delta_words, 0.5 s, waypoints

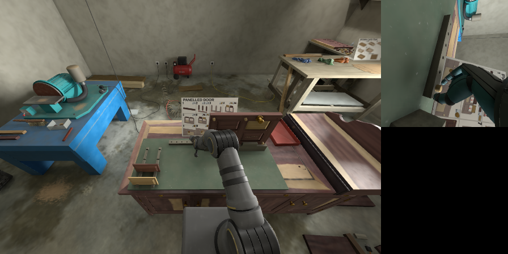R 49 758 616, 43 77 47, -74 1 67, 15, tips 13 20 105, 13 59 105, 5 36 60. Base. Head 0 45. Camera 806, 0 71 71, 100 0 0

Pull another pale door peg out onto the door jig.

R right 1 up 39 near 6 tipaway 1 cw 3 tipleft 2 open 1t500500500m500500502 B500500500
